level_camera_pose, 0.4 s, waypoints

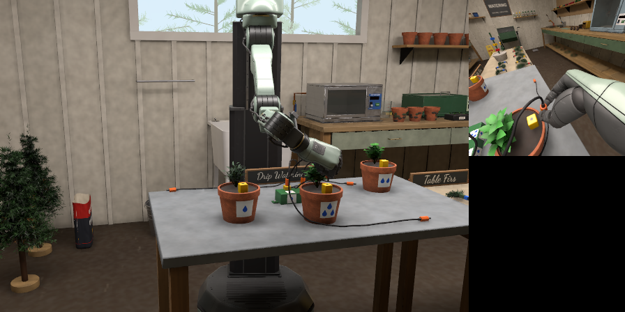R 306 347 1355, 25 75 61, 91 3 -40, 3, tips 20 40 149, 22 71 150, 8 54 74, -14 52 67. Base. Camera 543, 0 21 98, 100 0 0
R577587589525575561591503460003t500500500i500500500m500500500r500500500 B500500500

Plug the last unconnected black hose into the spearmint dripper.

R577587591525575561591502460000t503520494i503482493
